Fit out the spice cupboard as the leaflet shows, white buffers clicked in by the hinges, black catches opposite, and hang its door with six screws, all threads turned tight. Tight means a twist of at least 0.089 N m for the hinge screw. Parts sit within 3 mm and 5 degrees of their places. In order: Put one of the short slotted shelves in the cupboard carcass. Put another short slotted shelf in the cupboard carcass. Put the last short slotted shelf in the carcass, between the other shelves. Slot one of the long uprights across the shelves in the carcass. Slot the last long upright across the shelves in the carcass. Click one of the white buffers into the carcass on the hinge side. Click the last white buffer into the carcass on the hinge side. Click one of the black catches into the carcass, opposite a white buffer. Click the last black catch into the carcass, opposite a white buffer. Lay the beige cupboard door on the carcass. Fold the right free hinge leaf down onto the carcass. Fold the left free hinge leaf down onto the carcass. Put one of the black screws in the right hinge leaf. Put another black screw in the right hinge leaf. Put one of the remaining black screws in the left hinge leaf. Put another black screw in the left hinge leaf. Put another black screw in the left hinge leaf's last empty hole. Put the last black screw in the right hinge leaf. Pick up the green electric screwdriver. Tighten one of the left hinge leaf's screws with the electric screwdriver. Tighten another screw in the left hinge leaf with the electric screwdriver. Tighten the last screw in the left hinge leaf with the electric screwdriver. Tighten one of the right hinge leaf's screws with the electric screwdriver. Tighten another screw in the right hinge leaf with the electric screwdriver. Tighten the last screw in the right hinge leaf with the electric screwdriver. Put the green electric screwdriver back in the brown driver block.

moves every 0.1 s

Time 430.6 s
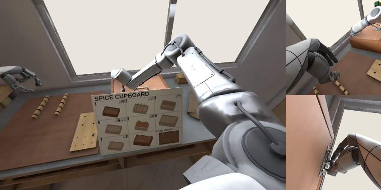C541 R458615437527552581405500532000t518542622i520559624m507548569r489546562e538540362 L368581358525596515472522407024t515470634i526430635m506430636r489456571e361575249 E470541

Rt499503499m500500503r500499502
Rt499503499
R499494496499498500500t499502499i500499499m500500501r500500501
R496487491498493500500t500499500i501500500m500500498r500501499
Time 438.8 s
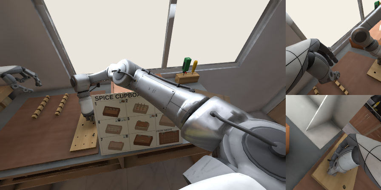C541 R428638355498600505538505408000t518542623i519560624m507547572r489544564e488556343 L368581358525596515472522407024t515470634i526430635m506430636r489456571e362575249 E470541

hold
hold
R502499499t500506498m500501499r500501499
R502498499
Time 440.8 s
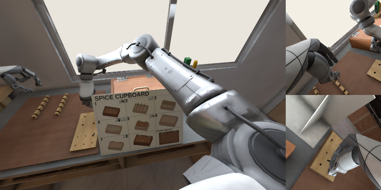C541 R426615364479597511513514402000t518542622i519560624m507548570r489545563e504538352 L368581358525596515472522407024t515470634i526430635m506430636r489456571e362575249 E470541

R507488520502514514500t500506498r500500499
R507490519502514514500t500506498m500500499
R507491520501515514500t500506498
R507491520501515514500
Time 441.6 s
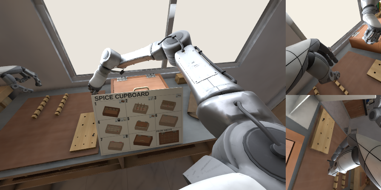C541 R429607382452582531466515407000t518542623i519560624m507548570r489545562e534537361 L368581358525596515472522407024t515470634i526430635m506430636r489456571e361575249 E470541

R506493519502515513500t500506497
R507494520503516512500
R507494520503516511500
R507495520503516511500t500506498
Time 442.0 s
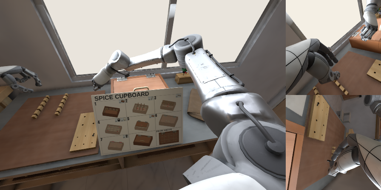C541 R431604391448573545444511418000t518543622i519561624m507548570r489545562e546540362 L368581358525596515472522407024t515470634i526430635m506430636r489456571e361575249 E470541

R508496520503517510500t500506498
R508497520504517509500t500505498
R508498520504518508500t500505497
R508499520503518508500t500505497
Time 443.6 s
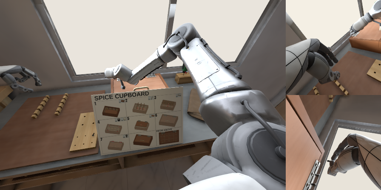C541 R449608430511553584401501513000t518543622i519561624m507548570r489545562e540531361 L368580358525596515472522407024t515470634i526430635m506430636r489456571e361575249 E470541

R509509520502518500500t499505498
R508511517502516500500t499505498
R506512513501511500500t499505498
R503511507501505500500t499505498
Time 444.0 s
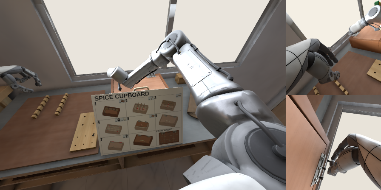C541 R452613437527552581405500532000t518543622i519561624m507548570r489545562e533537361 L368581358525596515472522407024t515470634i526430635m506430636r489456571e362575249 E470541

R501506502t499504499i501495498
Rt499503499i501496498m500500501r500500501
R501499499t499503499m500500502r500500502
Rt499503498m500500503
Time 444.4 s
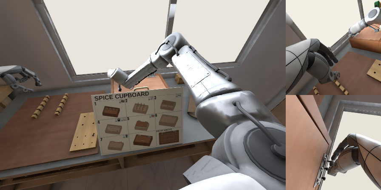C541 R452614437527551581405500532000t518542623i519560624m507548571r489545563e532539361 L368580358525596515472522407024t515470634i526430635m506430636r489456571e361575249 E470541

Rt499503498
Rt499503498r500499501
Rt499503499
Rt499504499m500499501
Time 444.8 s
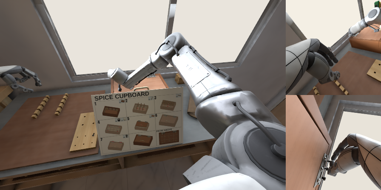C541 R452614437527551581405500532000t518542622i520560624m507548573r489544565e532539361 L368581358525596515472522407024t515470634i526430635m506430636r489456571e361575249 E470541

Rt499504499
Rt499504499
R500499499t499503499
R499499499t499503499
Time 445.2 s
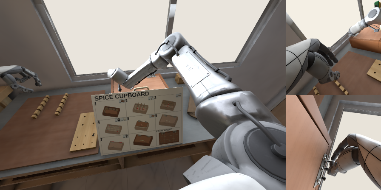C541 R452614437527551581405500532000t518542622i520560624m507547573r489544565e532539361 L368580358525596515472522407024t515470634i526430635m506430636r489456571e361575249 E470541

Rt499503499
Rt499504499
Rt499504499
Rt499504498
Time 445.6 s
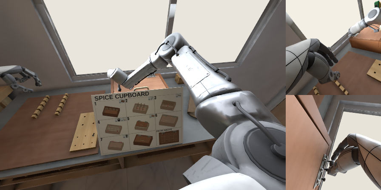C541 R452614437527551581405500532000t518542623i520560624m507547573r489544565e532539361 L368581358525596515472522407024t515470634i526430635m506430636r489456571e361575249 E470541

Rt499503498
R500499497t499503498
R499499495t499503499
R499499495t499504499
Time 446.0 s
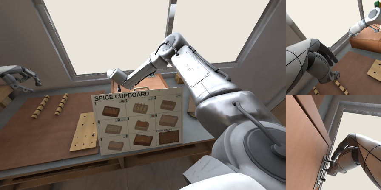C541 R452614436527551581405500532000t518542622i520560624m507547573r489544565e532539361 L368581358525596515472522407024t515470634i526430635m506430636r489456571e361575249 E470541

Rt499504499
Rt499504499
Rt499503499
R501499498t499503499
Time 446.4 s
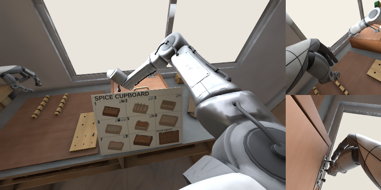C541 R451614436527551581405500532000t518542623i520560624m507547573r489544565e532539361 L368581358525596515472522407024t515470634i526430635m506430636r489456571e361575249 E470541

Rt499503498
R501499499t499503498
Rt499503499
Rt499504499
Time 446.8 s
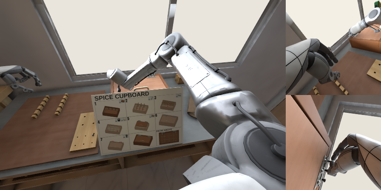C541 R451614436527551581405500532000t518542622i520560624m507547573r489544565e532539361 L368581358525596515472522407024t515470634i526430635m506430636r489456571e361575249 E470541

Rt499504499
Rt499504499
R500499500t499503499
Rt499503499
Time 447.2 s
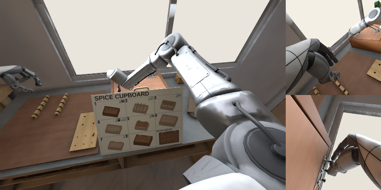C541 R451614436527551581405500532000t518542623i520560624m507547573r489544565e532539361 L368580358525596515472522407024t515470634i526430635m506430636r489456571e361575249 E470541

Rt499503498
Rt499504498
R501499499t499504499
Rt499504499
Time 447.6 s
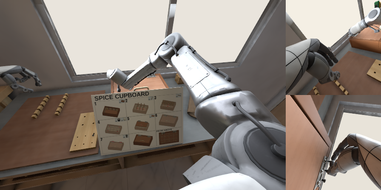C541 R451615436527551581405500532000t518542623i520560624m507547573r489544565e532539361 L368581358525596515472522407024t515470634i526430635m506430636r489456571e361575249 E470541

Rt499503499
Rt499503498
Rt499503498
Rt499504499
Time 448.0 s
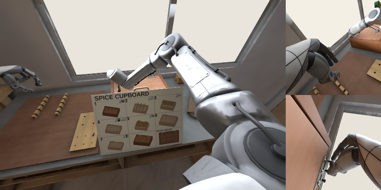C541 R451615436527551581405500532000t518542622i520560624m507547573r489544565e532539361 L368581358525596515472522407024t515470634i526430635m506430636r489456571e361575249 E470541

Rt499504499
Rt499504499
R501499499t499503499
R501500499t499503499
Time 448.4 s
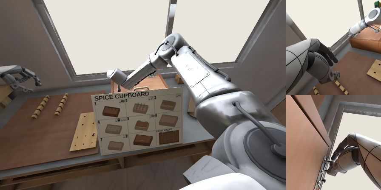C541 R451615436527551581405500532000t518542623i520560624m507547573r489544565e532539361 L368581358525596515472522407024t515470634i526430635m506430636r489456571e361575249 E470541

Rt499503499
R501500499t499504498
R501501499t499504498
Rt499504499
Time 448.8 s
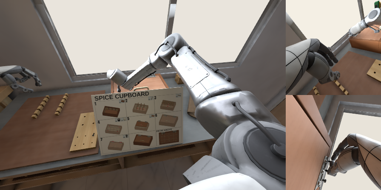C541 R451615436527551581405500532000t518542622i520560624m507547573r489544565e532539361 L368580358525596515472522407024t515470634i526430635m506430636r489456571e361575249 E470541

R501501499t499504499
Rt499504499
Rt499504498
Rt499504498
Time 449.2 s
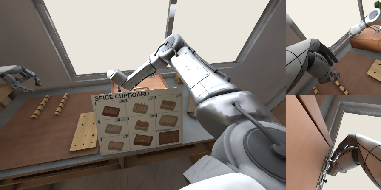C541 R451615436527551581405500532000t518542623i520560624m507547573r489544565e532540361 L368581358525596515472522407024t515470634i526430635m506430636r489456571e361575249 E470541

Rt499504498
Rt499504498
Rt499504499
Rt499504499
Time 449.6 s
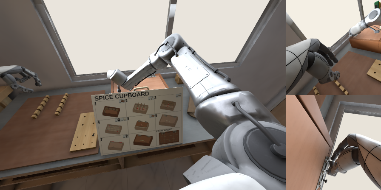C541 R451615436527551581405500532000t518542623i520560624m507547573r489544565e532540361 L368581358525596515472522407024t515470634i526430635m506430636r489456571e361575249 E470541

Rt499504499
Rt499504498
R501500500t499504498
Rt499504498
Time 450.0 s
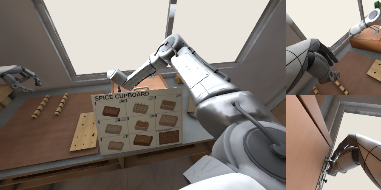C541 R451616436527551581405500532000t518542623i520560624m507547573r489544565e532540361 L368581358525596515472522407024t515470634i526430635m506430636r489456571e361575249 E470541

R502500499t499504498
R502500499t499504498
Rt499504499
Rt499504499
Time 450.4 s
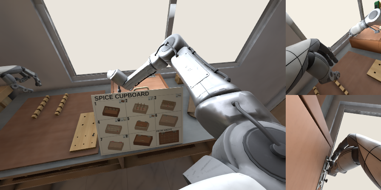C541 R452616436527551581405500532000t518542623i520560624m507547573r489544565e532540361 L368581358525596515472522407024t515470634i526430635m506430636r489456571e361575249 E470541

Rt499504499
Rt499504498
Rt500502499
Rt500502499i500498499
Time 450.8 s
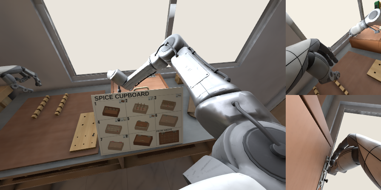C541 R452616436527551581405500532000t519544622i520558623m507547573r489544565e532540361 L368581358525596515472522407024t515470634i526430635m506430636r489456571e361575249 E470541

Rt500503499i500497499m500501499
Rr500501499
Rt500504499i500496499m500501498
R501494500t500502499i500498499m500500499
R501486499t499497500i500503500m500500502r500499503
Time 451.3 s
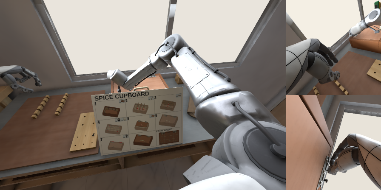C541 R452615436527551581405500532000t519545622i519557623m507548571r489545564e532540361 L368581358525596515472522407024t515470634i526430635m506430636r489456571e361575249 E470541

R501478499t499491500i499508500r500499506
R501473499t499490501i499509501m500498505r500498507e497483498
R501474499m500498505
R501477499
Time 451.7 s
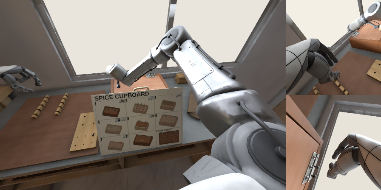C541 R451606436527551581405500532005t517535622i519566624m507546577r489543571e533532361 L368581358525596515472522407024t515470634i526430635m506430636r489456571e361575249 E470541

R501485499t500499500m500500502
Rm500501502
R501498499
hold
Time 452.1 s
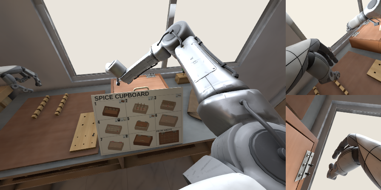C541 R452602436527551581405500532006t517534622i518567624m507547580r489543571e534530360 L368581358525596515472522407024t515470634i526430635m506430636r489456571e361575249 E470541

hold
R502499499
R504499500500501500500 B500500502
R507499500 B500500504
R510499500500502500500 B501499506
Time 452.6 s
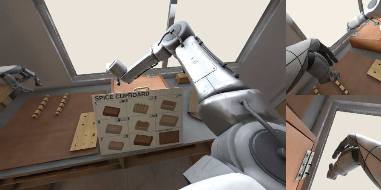C541 R453602436528551581405500533006t517534622i518567624m507547580r489543571e535530360 L368581358525596515472522407024t515470634i526430635m506430636r489456571e361575249 E470541

R514499501 B501499508
R517499502500502500500 B502499510
R520499502500503500500 B502500512
R522498502500503500500e509497500 B502499514
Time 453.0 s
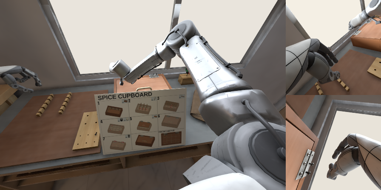C541 R459602437530552580406500535006t517534622i518567624m507547580r489543571e539529360 L368581358525596515472522407024t515470634i526430635m506430636r489456571e361575249 E470541

R525499502500503500500 B501499516
R528498501500504500500 B502499518
R531499502500504500500 B502499519
R532499502500504500500 B503498520
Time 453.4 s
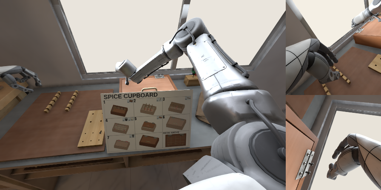C541 R470602438534552579408500540006t517534622i518567624m507547580r489543571e546528361 L368580358525596515472522407024t515470634i526430635m506430636r489456571e361575249 E470541

R534500502500505500500e517498499 B503498521
R536499501500505500500e517496498 B503499523
R537499500500505500500 B503499524
R538498498500505500500 B503498524
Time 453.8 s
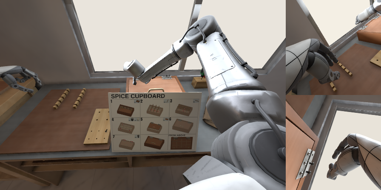C541 R485602439539552576411500546006t517534622i518567624m507547580r489543571e556526359 L368581358525596515472522407024t515470634i526430635m506430636r489456571e361575249 E470541

R538499498500506499500 B503498524
R540500499500506499500 B503498525
R540499498500505500500e521498495 B503499526
R539499497500505500500e522497494 B503499526
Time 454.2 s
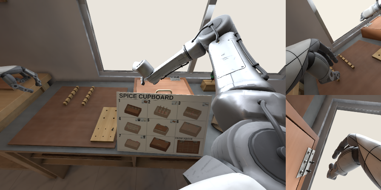C541 R501602438545551573415500552006t517534622i518567624m507547580r489543571e567525357 L368581358525596515472522407024t515470634i526430635m506430636r489456571e361575249 E470541

R539498495500505500500e520498494 B503498525
R538499494500506500500 B503498525
R538499495500506500500 B503498524
R537500495500505500500 B503499523
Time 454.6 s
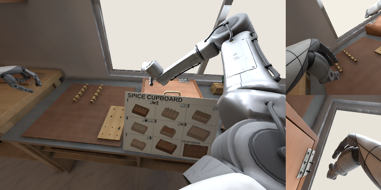C541 R517602437550552569419500559006t517534622i518567624m507547580r489543571e577524354 L368581358525596515472522407024t515470634i526430635m506430636r489456571e361575249 E470541

R535499494500504499500 B503498522
R533499493500505499500 B503499522
R530498493500505500500e513498493 B502499521
R528499493500504500500 B502499519
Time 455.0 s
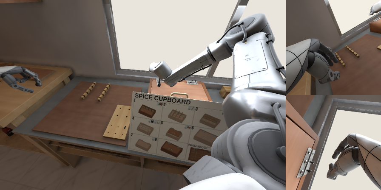C541 R531603434555552566423500564006t517534622i518567624m507547580r489543571e586523349 L368581358525596515472522407024t515470634i526430635m506430636r489456571e361575249 E470541

R526498493500503500500 B502498517
R525499493500503500500 B502499516
R522499494500503500500 B502499515
R518499494500503500500 B502499513
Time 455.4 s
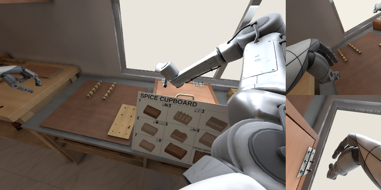C541 R541602432557552564426500567006t517534622i518567624m507547580r489543571e593523346 L368580358525596515472522407024t515470634i526430635m506430636r489456571e361575249 E470541

R514499495500503500500 B501499510
R512499496 B501500508
R510498496 B501500506
R507498497500501500500 B501500504
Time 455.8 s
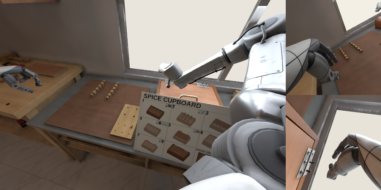C541 R547602431559552562427500569006t517534622i518567624m507547580r489543571e597523343 L368580358525596515472522407024t515470634i526430635m506430636r489456571e361575250 E470541

R503499498
hold
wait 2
E490498
E472494
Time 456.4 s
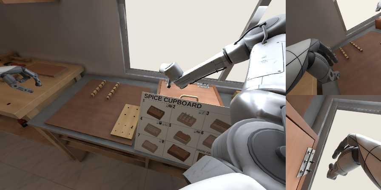C541 R546602431559552562428500569006t517534622i518567624m507547580r489543571e597523344 L367581358525596516472522407024t515470634i526430635m506430636r489456571e361575249 E470541

E455491
E455492
hold
hold
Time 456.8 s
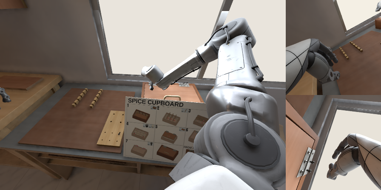C539 R513603435548552571417500556006t517534622i518567624m507547580r489543571e576524358 L348581334522596519488522403024t515470634i526430635m506430636r489456571e360576225 E460539

hold
hold
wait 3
R500499499
R499500501499499501500
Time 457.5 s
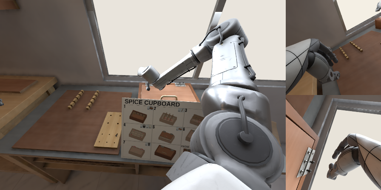C539 R509603436546552572416500554006t517534622i518567624m507547580r489543571e574524359 L346581331522596520490522403024t515470634i526430635m506430636r489456571e360576223 E459539

R496502506498498502500
R493504511497496504500
R489507516495494506500
R488508519492493508500e491505505
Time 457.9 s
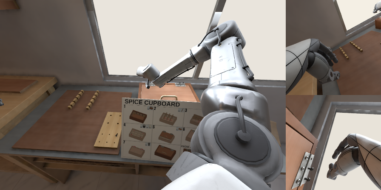C539 R505606441539559571413498549006t517534622i518567624m507547580r489543571e573525360 L346581331522596520490522403024t515470634i526430635m506430636r489456571e360576223 E459539

R487509521490492508500e491505505
R488508522489491509500e492507505
R489508521488490509500e491509506
R492507519486489509500e491510506
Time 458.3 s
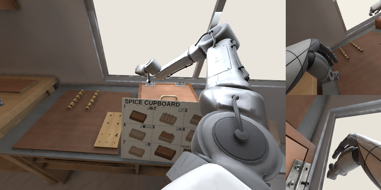C539 R499611450522574564408495539006t517534622i518567624m507547580r489543571e570528362 L346581331522596520490522403024t515470634i526430635m506430636r489456571e360576223 E459539

R496506515484490508500e491511506
R500504511483491507500e491512506
R504502507482491506500e490512506
R509499503482492504500e491514506
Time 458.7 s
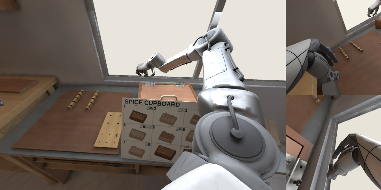C539 R499614454508589545404494528006t517534622i518567624m507547580r489543571e567531363 L346581331522596520490522403024t515470634i526430635m506430636r489456571e360576222 E459539

R511497499482493503500e491513505
R514497496483495502500e491512505
R514496494484496502500e491512505
R514495493486497500500e492512504
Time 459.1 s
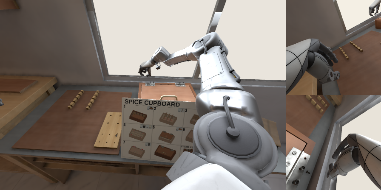C539 R504613452503597524402497522006t517534622i518567624m507547580r489543571e566535365 L346581331522596520490522403024t515470634i526430635m506430636r489456571e360576222 E459539

R511495493489498500500e492510504
R508495493492498500500
R505496495495499500500
hold
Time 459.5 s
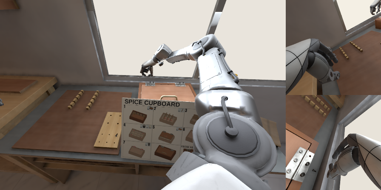C539 R507612450502599514402500520006t517534622i518567624m507547580r489543571e565537365 L346581331522596520490522403024t515470634i526430635m506430636r489456571e360576222 E459539

R501498498
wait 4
R499499498
R498498497
hold
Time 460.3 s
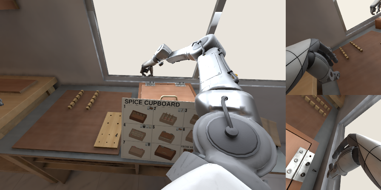C539 R507612450503599514402500520006t517534622i518567624m507547580r489543571e565537365 L346581331522596520490522403024t515470634i526430635m506430636r489456571e360576222 E459539

R500498498
hold
hold
R501509499504495499500
R502521500507491498500
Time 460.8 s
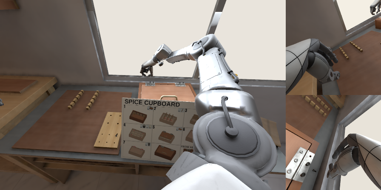C539 R507613450503599516402500517006t517534622i518567624m507547580r489543571e565537365 L346581331522596520490522403024t515470634i526430635m506430636r489456571e360576223 E459539

R503529501508490498500
R502529501507492499500
R501529499
R501529498502498500500
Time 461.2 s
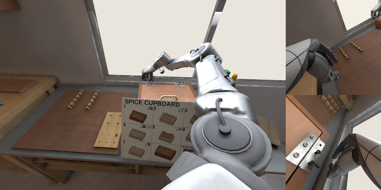C539 R508626451502597524400501506006t517534622i518567624m507547580r489543571e565546366 L346581331522596520490522403024t515470634i526430635m506430636r489456571e360576222 E459539

R500528498
R500527499
R500525499
R500521498
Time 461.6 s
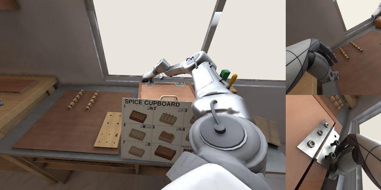C539 R508638451502597525400500506006t517534622i518567624m507547580r489543571e563554367 L346581331522596520490522403024t515470634i526430635m506430636r489456571e360576222 E459539

R500512498
R500503498
hold
hold
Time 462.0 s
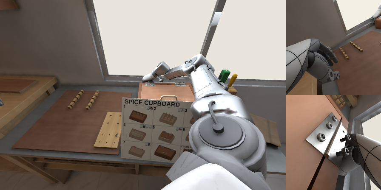C539 R508641451502597525400500506006t517534622i518567624m507547580r489543571e562557367 L346581331522596520490522403024t515470634i526430635m506430636r489456571e360576222 E459539

hold
hold
R500503498
R500507498
R500508498
